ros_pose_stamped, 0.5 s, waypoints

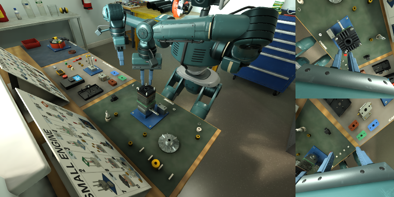R 372 -232 187, 0 1 -100, -54 -84 -1, 68. L 409 -21 169, 0 0 -100, 69 -73 0, 20. Base. Camera 791 318 528, -56 -49 -67, -67 74 2
right_pose: {position: {x: 0.3720, y: -0.2323, z: 0.1866}, orientation: {x: -0.960, y: 0.279, z: 0.002, w: 0.004}}
right_gripper: {position: 0.0681}
left_pose: {position: {x: 0.4093, y: -0.0213, z: 0.1689}, orientation: {x: -0.929, y: -0.370, z: -0.001, w: 0.001}}
left_gripper: {position: 0.0201}
base: {forward: 0.0000, left: 0.0000, turn_left: 0.000}

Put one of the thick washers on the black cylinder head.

right_pose: {position: {x: 0.3722, y: -0.2323, z: 0.1865}, orientation: {x: -0.960, y: 0.279, z: 0.002, w: 0.004}}
left_pose: {position: {x: 0.4076, y: -0.0185, z: 0.1934}, orientation: {x: -0.932, y: -0.363, z: -0.001, w: 0.003}}
left_gripper: {position: 0.0199}
base: {forward: 0.0001, left: 0.0000, turn_left: 0.000}
